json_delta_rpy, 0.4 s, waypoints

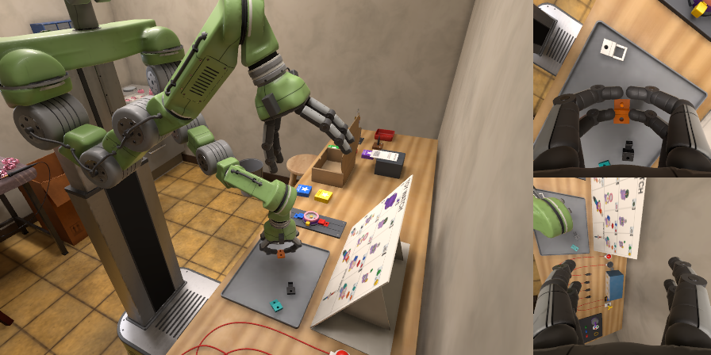R 694 -94 486, 41 11 -90, 90 8 42, 126, tips 18 -74 147, 18 74 147, -18 74 147, -18 -74 147. L 552 51 50, -13 22 -97, 85 52 0, 2, tips 18 12 128, 18 -7 127, -18 -17 131, -18 17 131. Base. Camera 866 -565 748, -41 74 -53, 89 46 -5

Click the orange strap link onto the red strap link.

{"right": {"position": {"x": 0.1, "y": 0.6, "z": 0.0}, "rotation": {"roll": 0.0, "pitch": 0.2, "yaw": 0.1}}, "left": {"position": {"x": 5.5, "y": 23.2, "z": 2.9}, "rotation": {"roll": 0.0, "pitch": 0.0, "yaw": 32.6}, "thumb": {"thumb_x": 0.0, "thumb_y": -0.1, "thumb_z": 0.0}, "index": {"index_x": 0.0, "index_y": 0.4, "index_z": -0.4}, "middle": {"middle_x": 0.0, "middle_y": 9.0, "middle_z": -4.1}, "ring": {"ring_x": 0.0, "ring_y": -9.0, "ring_z": -4.1}}, "base": {"forward": -0.2, "left": -0.5, "turn_left": 0.0}}
